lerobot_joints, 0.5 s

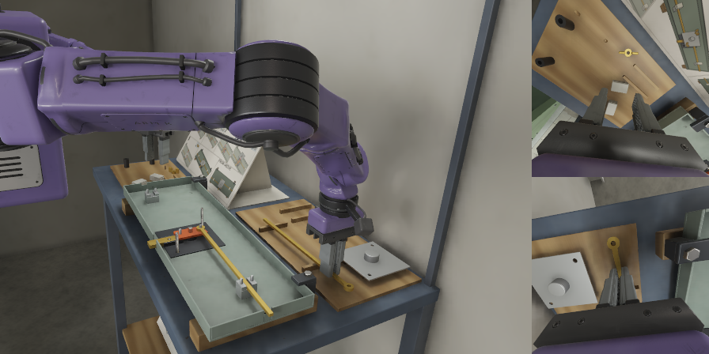R joints 99 39 54 83 82 71 108, 557 -246 37, 0 0 -100, -100 -3 0, 7. L joints 126 84 35 118 -71 -85 -90, 403 382 78, 0 0 -100, 53 -85 -1, 45. Torso joints 822. Base. Camera 92 -778 483, 47 80 -36, 87 -49 5
{"right_j1.pos": 98.6, "right_j2.pos": 38.7, "right_j3.pos": 53.6, "right_j4.pos": 83.4, "right_j5.pos": 81.9, "right_j6.pos": 71.0, "right_j7.pos": 108.3, "right_grip.pos": 7, "left_j1.pos": 125.7, "left_j2.pos": 83.5, "left_j3.pos": 35.1, "left_j4.pos": 118.1, "left_j5.pos": -71.4, "left_j6.pos": -84.9, "left_j7.pos": -89.6, "left_grip.pos": 48, "t1.pos": 822.3, "forward.pos": 0.0, "left.pos": 0.0, "turn_left.pos": 0.0}

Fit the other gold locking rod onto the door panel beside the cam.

{"right_j1.pos": 108.5, "right_j2.pos": 40.8, "right_j3.pos": 54.4, "right_j4.pos": 96.9, "right_j5.pos": 80.3, "right_j6.pos": 77.6, "right_j7.pos": 115.7, "right_grip.pos": 0, "left_j1.pos": 125.7, "left_j2.pos": 83.5, "left_j3.pos": 35.1, "left_j4.pos": 118.0, "left_j5.pos": -71.4, "left_j6.pos": -84.8, "left_j7.pos": -89.6, "left_grip.pos": 48, "t1.pos": 822.4, "forward.pos": 0.0, "left.pos": 0.0, "turn_left.pos": 0.0}
